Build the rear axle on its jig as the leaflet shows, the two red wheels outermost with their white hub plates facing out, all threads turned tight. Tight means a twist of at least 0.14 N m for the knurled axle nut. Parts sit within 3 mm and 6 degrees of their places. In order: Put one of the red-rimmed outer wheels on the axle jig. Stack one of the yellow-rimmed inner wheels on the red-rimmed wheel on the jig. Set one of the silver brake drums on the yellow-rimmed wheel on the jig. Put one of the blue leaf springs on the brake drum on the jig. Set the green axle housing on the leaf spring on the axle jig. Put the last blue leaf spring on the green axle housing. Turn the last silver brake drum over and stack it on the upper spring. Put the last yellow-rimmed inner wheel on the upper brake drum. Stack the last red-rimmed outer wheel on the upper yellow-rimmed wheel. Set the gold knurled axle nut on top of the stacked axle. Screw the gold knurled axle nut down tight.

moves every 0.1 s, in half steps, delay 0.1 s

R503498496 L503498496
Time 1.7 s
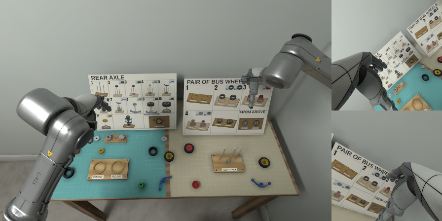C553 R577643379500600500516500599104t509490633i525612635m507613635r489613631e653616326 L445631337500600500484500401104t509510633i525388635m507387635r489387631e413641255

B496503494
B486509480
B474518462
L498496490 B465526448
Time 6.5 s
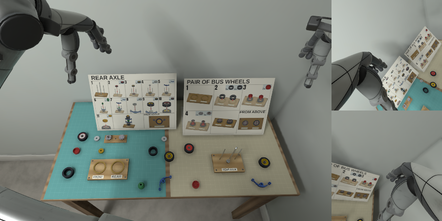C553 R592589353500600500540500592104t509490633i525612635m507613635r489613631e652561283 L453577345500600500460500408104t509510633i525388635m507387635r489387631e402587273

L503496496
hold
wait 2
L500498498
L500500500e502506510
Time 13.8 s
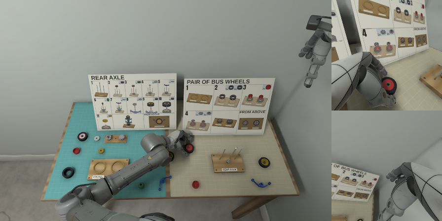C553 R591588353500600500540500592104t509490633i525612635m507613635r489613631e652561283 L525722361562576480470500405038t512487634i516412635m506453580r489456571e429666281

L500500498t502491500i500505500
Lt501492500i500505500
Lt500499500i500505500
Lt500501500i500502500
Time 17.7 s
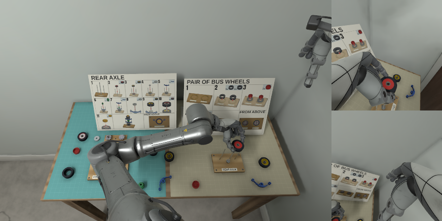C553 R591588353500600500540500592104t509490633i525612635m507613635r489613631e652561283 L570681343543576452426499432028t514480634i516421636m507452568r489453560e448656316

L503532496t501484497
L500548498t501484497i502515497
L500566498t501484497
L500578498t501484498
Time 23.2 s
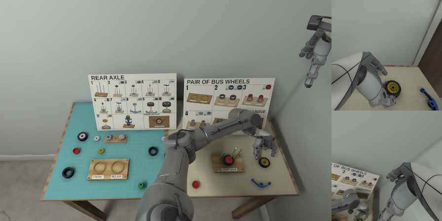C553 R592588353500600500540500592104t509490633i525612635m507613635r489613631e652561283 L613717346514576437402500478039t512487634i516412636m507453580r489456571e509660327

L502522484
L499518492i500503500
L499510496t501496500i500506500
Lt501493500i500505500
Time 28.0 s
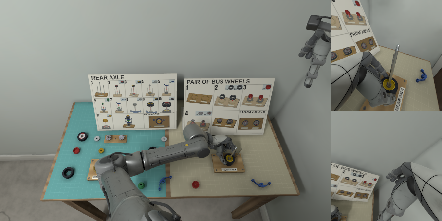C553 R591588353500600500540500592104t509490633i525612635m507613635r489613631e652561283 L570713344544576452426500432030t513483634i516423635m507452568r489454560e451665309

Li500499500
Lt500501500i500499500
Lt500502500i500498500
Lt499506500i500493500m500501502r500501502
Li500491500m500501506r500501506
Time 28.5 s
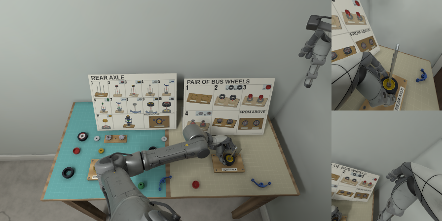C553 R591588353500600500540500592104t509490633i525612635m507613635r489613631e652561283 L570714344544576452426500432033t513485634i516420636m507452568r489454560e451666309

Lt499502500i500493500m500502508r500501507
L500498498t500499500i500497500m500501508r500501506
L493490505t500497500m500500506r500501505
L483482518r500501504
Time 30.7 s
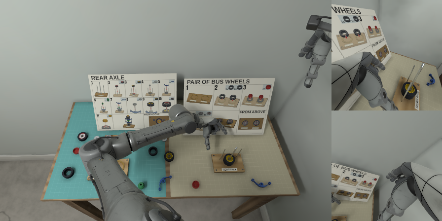C553 R591588353500600500540500592104t509490633i525612635m507613635r489613631e652561283 L555700359544576452426500432072t509508633i516388634m507453580r489457571e443650316

hold
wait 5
L486500500500494500500t500496501i499505501
L469500501500486500500t501493501i499509501
L445502504500474500500t502490501i500511501
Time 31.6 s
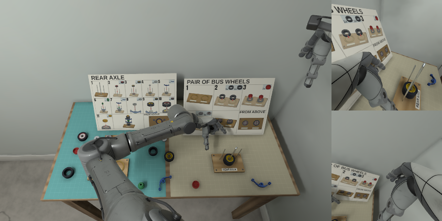C553 R592589353500600500540500592104t509490633i525612635m507613635r489613631e652561283 L553700360545576454428500430071t509509633i516391635m507453580r489457571e442650315

L424502507500466500500t502489500i500510500
L408504506500458498500t502490500i500510499
L399504509498454498500t502490497i500510495
L396506508498452500500t502490494i500511492
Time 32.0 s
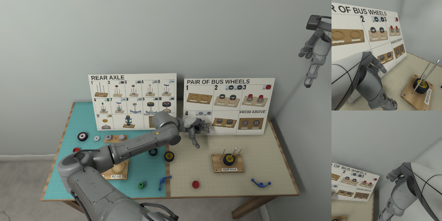C553 R591588353500600500540500592104t509490633i525612635m507613635r489613631e652561283 L537701362556576467449500414050t511495634i516405635m507453580r489457571e430650303

L396506508498452500500t502490491i500510490
L398508509500452498500t502490491i500510493
L399508511500452498500t502490494i500506496
L399514511500450498500t502492497
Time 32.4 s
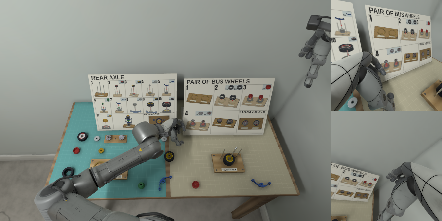C553 R591588353500600500540500592104t509490633i525612635m507613635r489613631e652561283 L515702366565575487482499402030t514482624i516419624m507453580r489457571e420654283

L399522509500448500500i501503500
L408534506500450500500t498505504i500504499
L422540504500454500500t499507502i500501500
L441542505500462500500t500503499i500501500
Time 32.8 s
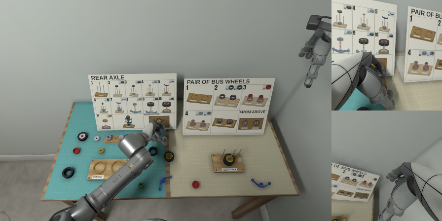C553 R591588353500600500540500592104t509490633i525612635m507613635r489613631e652561283 L495708369566575510517499401025t515479625i517423623m507453580r489457571e422665262

L455540503500468500500t501497497
L469532501500476500500
L482522499500484500500t501496499
L492510499i500502499
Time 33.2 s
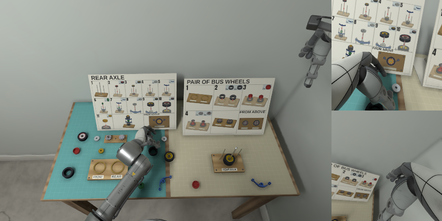C553 R591588353500600500540500592104t509490633i525612635m507613635r489613631e652561283 L486715370563574523537498407024t515478622i517423623m507453580r489457571e432676252

L498502498t500494499i501506498m500500498r500500498
Lt500498500i500499500m500500501r501500500
Lm500500501r500500501
L504500499r500500501
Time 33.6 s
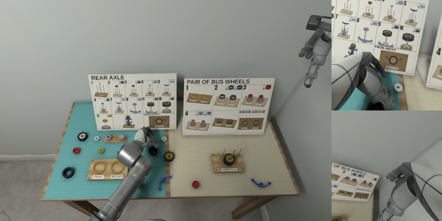C553 R591588353500600500540500592104t509490633i525612635m507613635r489613631e652561283 L485716370562574524538498408019t516474622i517425623m507453580r490457571e434677250

L514504502
L527512508
L537520512
L541526512
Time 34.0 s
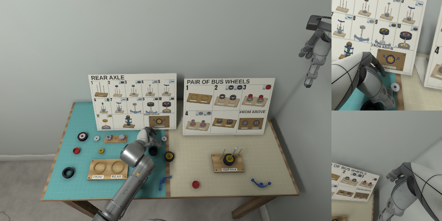C553 R591588353500600500540500592104t509490633i525612635m507613635r489613631e652561283 L489718372562574524538498408021t516475622i517423623m507453580r489457571e437679252

L535524511
L525522506
L514520502
L506520499
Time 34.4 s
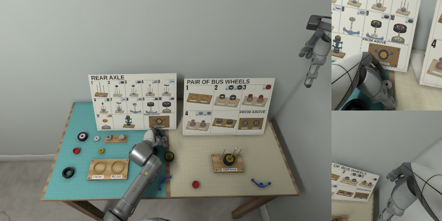C553 R591588353500600500540500592104t509490633i525612635m507613635r489613631e652561283 L495724374562574524538498408021t516475622i517423623m507453580r489457571e444684254

L504512499
L502504498
hold
Lt500498500i499500501
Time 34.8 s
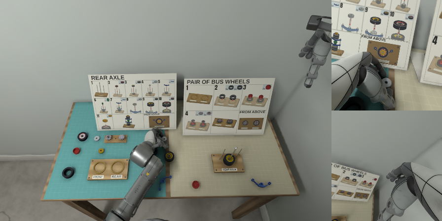C553 R591588353500600500540500592104t509490633i525612635m507613635r489613631e652561283 L495726375562574525538499408021t516475622i517423623m507453580r489457571e446685254

Lt501495500i500504501
hold
Lt501495500
Lt500496500i500504500
Li500504500
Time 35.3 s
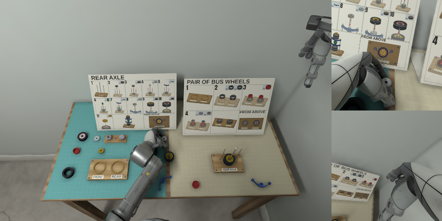C553 R591588353500600500540500592104t509490633i525612635m507613635r489613631e652561284 L495726375562574525538499408015t516470622i518426623m507453580r489457571e446685254

hold
Li500501500m500500499
Lt500497499i500502499m500500497r500500497
Lm500500496
Lt500497499i500503499r500500497
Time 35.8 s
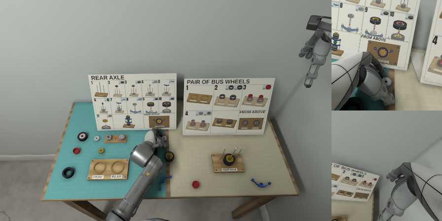C553 R591588353500600500540500592104t509490633i525612635m507613635r489613631e652561283 L495726375562574525538499408012t517468622i518427623m507453578r489456570e446685255

Li500503500m500500497r500500497
Lm500500497r500500497
L501500496m500500497r500499497
L501490496
L505476495
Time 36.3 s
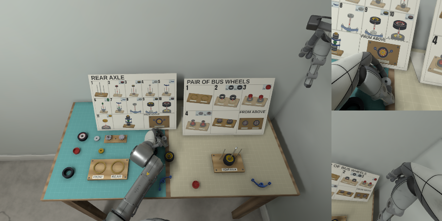C553 R591588353500600500540500592104t509490633i525612635m507613635r489613631e652561283 L495726375562574525538499408012t517467622i518427623m507453574r489456566e446685255

L513456492500506500500
L526444486500512500500
L548440479500522500500
L569438472500530500500
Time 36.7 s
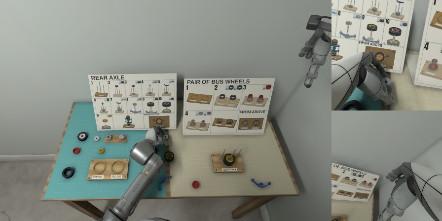C553 R591588353500600500540500592104t509490633i525612635m507613635r489613631e652561283 L498718373563575522535498406012t517468622i518427623m507453573r489455565e442683255

L582440466500534500500e458464548
L589442463500538498500e461462557
L589444463500540498500
L589444463500540500500
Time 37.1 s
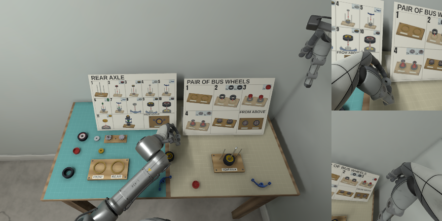C553 R591588353500600500540500592104t509490633i525612635m507613635r489613631e652561283 L515706366566575507512499401012t517468622i518427623m507453573r489455565e435677264

L591444461498540500500
L591444461498540500500t500497500
L591444463500540498500t500497500
L591444463500538498500
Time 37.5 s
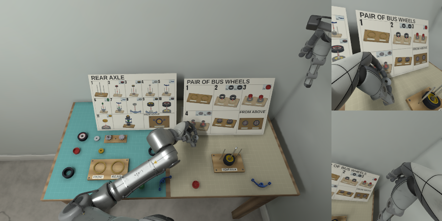C553 R591588353500600500540500592104t509490633i525612635m507613635r489613631e652561283 L533695358565575488484498401012t517468622i518427623m507453573r489455565e432670278

L591446461498538500500
L593450462498540500500t500496499i501504499
L589462463500538500500
L584474466500534500500
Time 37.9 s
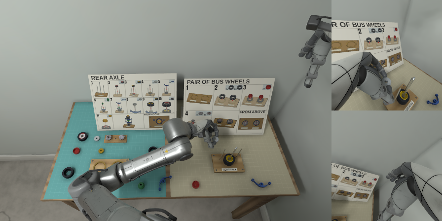C553 R591588353500600500540500592104t509490633i525612635m507613635r489613631e652561283 L552685350560575470458498409011t517467622i518427623m507453573r489455565e437665296

L571486470500528498500
L559494475500522498500
L541500480500516500500
L528500486500510500500
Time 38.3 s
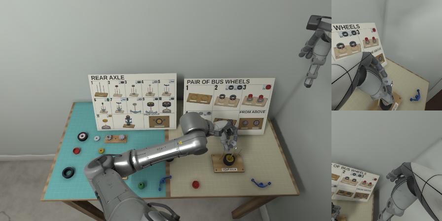C553 R591588353500600500540500592104t509490633i525612635m507613635r489613631e652561283 L567682344552574459440498420011t517467622i518427623m507453573r489455565e446663307

L515500492
L507498497500502500500
hold
hold
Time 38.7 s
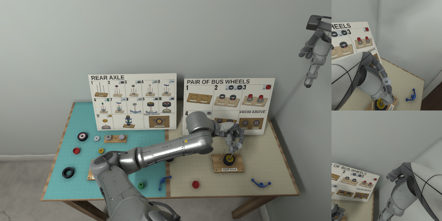C553 R591588353500600500540500592104t509490633i525612635m507613635r489613631e651561283 L571682342550574456436498423011t517467622i518427623m507453573r489455565e449663310

L499506496
L497514495
L497518495
L499522496
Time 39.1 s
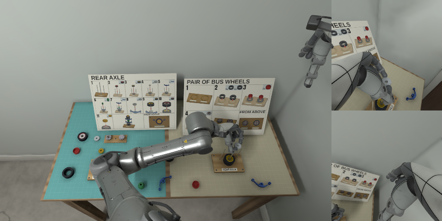C553 R591588353500600500540500592104t509490633i525612635m507613635r489613631e652561283 L570684342550574456436498423011t517467622i518427623m507453573r489455565e449663309

L501540496
L503558496
L503574496
L500582498
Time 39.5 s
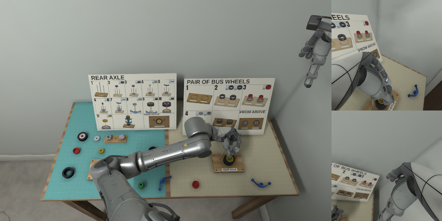C553 R591588353500600500540500592104t509490633i525612635m507613635r489613631e652561283 L570692341550574456436498424011t517467622i518427623m507453573r489455565e449666306

L500578498
L500564498
L500546498
L501530496t500498499i500502499
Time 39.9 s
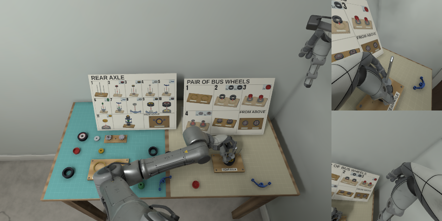C553 R591588353500600500540500592104t509490633i525612635m507613635r489613631e651561283 L570708342550574456436498424011t517467622i518428623m507453573r489455565e451671301

L500514498t500499500i500501500
L500502498t500501500i500499500
hold
Lt500501500i500499500
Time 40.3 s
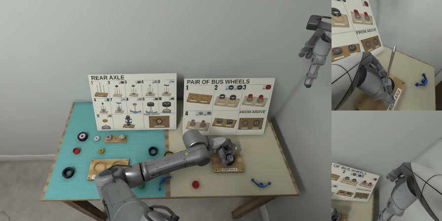C553 R591588353500600500540500592104t509490633i525612635m507613635r489613631e651561283 L570713342550574456436498423012t517468622i518427623m507453573r489455565e451672300

Lt500501500i500499500
Lt500504500i500497500
Lt499508500i499494500m500500502r500500502
Lt499509500i499494500m500500504r500501504
Lt499507500i499495500m500500505r500501505
Lt499505500i499497500m500500504r500501504
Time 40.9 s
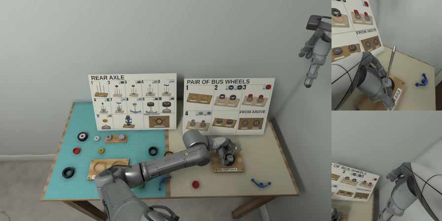C553 R591588353500600500540500592104t509490633i525612635m507613635r489613631e651561283 L570713342550574456436498423021t516475622i517422623m507453575r489456567e451672300

Lt500501500i499500500m500500503r500500503
Lt500499500m500500502
Lt500495499i500504499m500500499r500500499
Lt500497500i500502500m500500501r500500501
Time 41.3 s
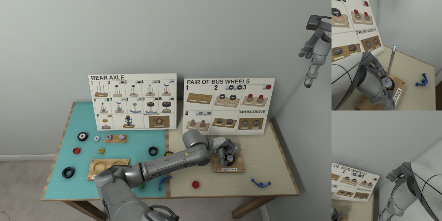C553 R591588353500600500540500592104t509490633i525612635m507613635r489613631e651561283 L570713342550574456436498423025t515478622i517420623m507453580r489456571e451672300

Lt500499500i500501500r500500501
Lt500498500i501503500m500500499r500500498
L501496496m500500496
L501482496t500497499i500504499r500500497
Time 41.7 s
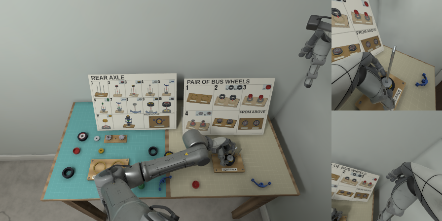C553 R591588353500600500540500592104t509490633i525612635m507613635r489613631e651561283 L570713342550574456436498423024t515476622i517420624m507453579r489456570e451672300

L500462498t500497500m500500497r500500497
L500436498t500501500i500501500m500500504r500500503
L501436496
L503464496
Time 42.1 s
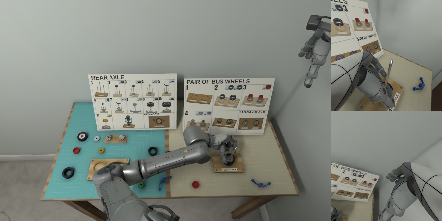C553 R591588353500600500540500592104t509490633i525612635m507613635r489613631e651561283 L570703342550575456436498423020t516474622i517424623m507453578r489457569e450671302

L502488498r500500501
hold
Li500499500
L496488501
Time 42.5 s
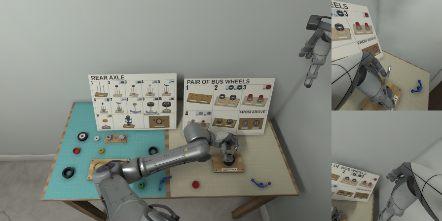C553 R591588353500600500540500592104t509490633i525612635m507613635r489613631e651561283 L570701342550574456436498423021t515475622i517424623m507453580r489457572e450669303

L487476508
L475456518
L466440527
L470436526500504500500
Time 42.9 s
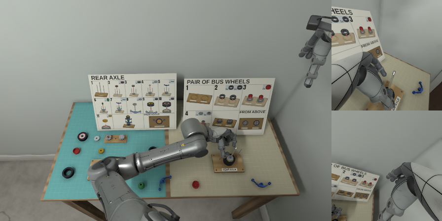C553 R591588353500600500540500592104t509490633i525612635m507613635r489613631e651561283 L566694345550575456436498423022t515475622i517423623m507453580r489457572e447666305

L479442517500510502500
L504454501502524502500t500496500i500504500
L531466484505540505500t500498500i500502500m500500499r500500499
L553476470505552505500t500500501i500500501m500501500r500500499
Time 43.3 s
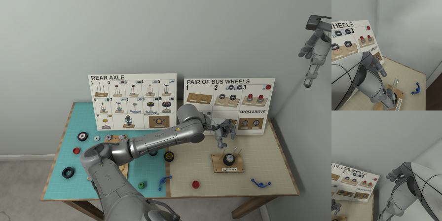C553 R591588353500600500540500592104t509490633i525612635m507613635r489613631e652561283 L564684347544576451427498432019t516474622i517424623m507453580r489457572e443655313

L567482458507560505500t500499500i500501500m500501500r500499500
L574486453507564505500t500498500i500502500m500500499r500499500
L575486449510566503500t500499500i500501500m500499500r500500501
L575484449510566502500t500499500i500501500
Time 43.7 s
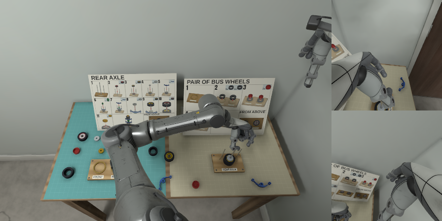C553 R591588353500600500540500592104t509490633i525612635m507613635r489613631e652561283 L576681339517579442405498469017t516473622i517426623m507453580r489456571e458649328

L573484448510566502500m500500501
L573484446510566502500
L573486446510564500500
L573488446510564500500
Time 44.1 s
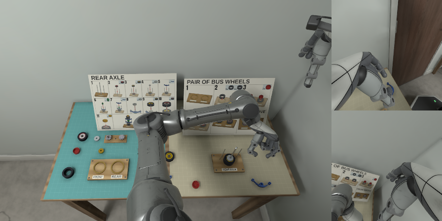C553 R591588353500600500540500592104t509490633i525612635m507613635r489613631e651561283 L590678328489583446402498517017t516472622i517426624m507453580r489456572e484645338

L571490448509564497500
L564496451509564495500
L555506456509564495500
L545518460509564495500
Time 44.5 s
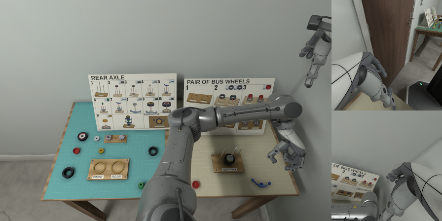C553 R592588353500600500540500592104t509490633i525612635m507613635r489613631e651561283 L604678319469587462420498560017t516472622i517426623m507453580r489456572e513640339

L536528465507564493500
L526540474505564491500e600474471
L519550479505564491500e591464471
L510562485505564491500e584468468
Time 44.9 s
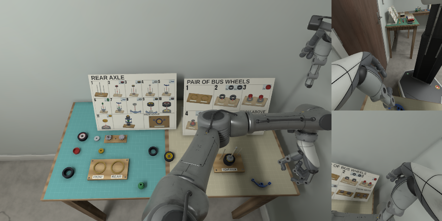C553 R592588353500600500540500592104t509490633i525612635m507613635r489613631e651561283 L611685313460590483457498590017t516472622i517426623m507453580r489456572e535636334

L503570490505566491500e575490457
L499574492503564490500e568496454
L497574493502562490500e560502452
L495566495502556490500e549508457
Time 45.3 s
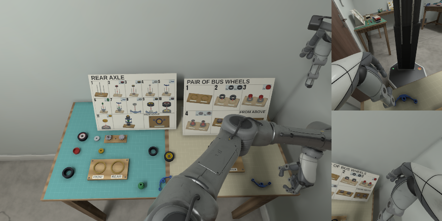C553 R592588353500600500540500592104t509490633i525612635m507613635r489613631e651561283 L612701312462593503503498600017t516472622i517426623m507453580r489456572e551633326

L495554495501546492500e540504464
L496540497501534494500e533498471
L496526497501524496500
L496512497500514498500
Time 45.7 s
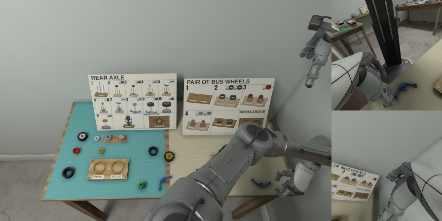C553 R592588353500600500540500592104t509490633i525612635m507613635r489613631e651561283 L612712313470594513533497594017t516472622i517426623m507453580r489456572e559633319

hold
hold
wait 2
L496498499
L494498499
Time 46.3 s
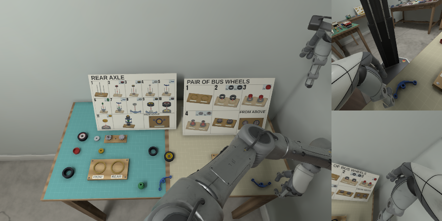C553 R592588353500600500540500592104t509490633i525612635m507613635r489613631e651561283 L612713312471594515537497593017t516472622i517426623m507453580r489456572e560634317

hold
hold
L494500499
L486508502
L474518508
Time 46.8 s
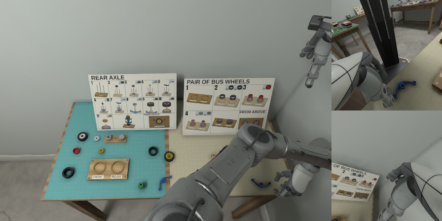C553 R592588353500600500540500592104t509490633i525612635m507613635r489613631e651561283 L611713313471594515537497593017t516472622i517426623m507453580r489456572e560634318

L464530513
L461536514
L468532511
L477528507
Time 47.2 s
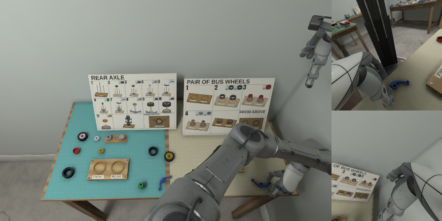C553 R592588353500600500540500592104t509490633i525612635m507613635r489613631e651561283 L605720315471594515537497593017t516472622i517426623m507453580r489456572e555638320

L488524502
L492520501
L494512499
L496504499
